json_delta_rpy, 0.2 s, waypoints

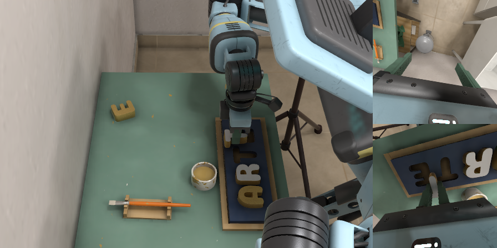R 363 -101 52, -1 -1 -100, 1 100 -1, 15. L 395 477 330, 0 0 -100, 0 100 0, 110. Base. Camera 525 749 1016, -3 -68 -73, -100 2 2

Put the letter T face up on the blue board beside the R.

{"right": {"position": {"x": -17.8, "y": 26.0, "z": 3.1}, "rotation": {"roll": 0.1, "pitch": -0.1, "yaw": 0.4}}, "left": {"position": {"x": -0.2, "y": 0.3, "z": -0.6}}, "base": {"forward": -0.1, "left": 0.1, "turn_left": 0.0}}
